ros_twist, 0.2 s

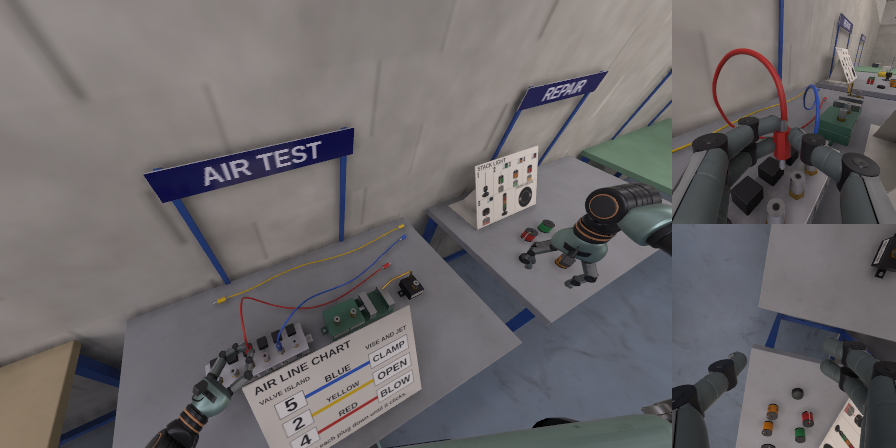R 413 -586 326, 0 -8 -100, 80 59 -5, 69, tips 0 -44 146, 12 42 147, -12 42 147. L 356 211 146, 81 -58 -8, -58 -81 -2, 7, tips 0 12 144, 12 -12 146, -12 -14 146. Base. Camera 131 -10 859, 69 -7 -72, -10 -99 0

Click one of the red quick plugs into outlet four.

right_twist: {linear: {x: 0.000, y: -0.003, z: -0.001}, angular: {x: 0.00, y: 0.00, z: 0.00}}
right_gripper: {position: 0.069}
right_thumb: {thumb_x: 0.000, thumb_y: 0.000, thumb_z: 0.000}
right_index: {index_x: 0.000, index_y: 0.000, index_z: 0.000}
right_middle: {middle_x: 0.000, middle_y: 0.000, middle_z: 0.000}
left_twist: {linear: {x: 0.003, y: -0.097, z: -0.052}, angular: {x: -0.22, y: -0.20, z: 0.18}}
left_gripper: {position: 0.000}
left_thumb: {thumb_x: 0.000, thumb_y: 0.000, thumb_z: 0.000}
left_index: {index_x: 0.000, index_y: 0.000, index_z: 0.000}
left_middle: {middle_x: 0.000, middle_y: 0.000, middle_z: 0.000}
cmd_vel: {linear: {x: 0.000, y: 0.000}, angular: {z: 0.00}}
